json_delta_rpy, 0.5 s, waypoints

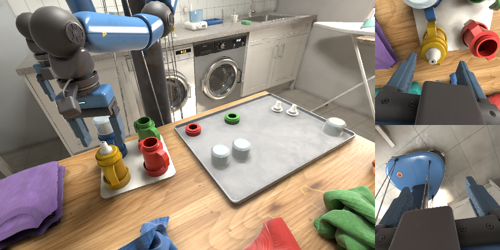R 289 -250 146, 0 0 -100, 0 -100 0, 94. L 582 -25 159, 0 0 -100, 2 100 0, 71. Base. Camera 928 167 423, -81 1 -58, 7 100 -7

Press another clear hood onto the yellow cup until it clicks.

{"right": {"position": {"x": -0.4, "y": -0.1, "z": 0.6}}, "left": {"position": {"x": -12.2, "y": 93.2, "z": 0.5}, "rotation": {"roll": 0.2, "pitch": 0.3, "yaw": 20.9}}, "base": {"forward": 0.5, "left": -0.2, "turn_left": 0.0}}
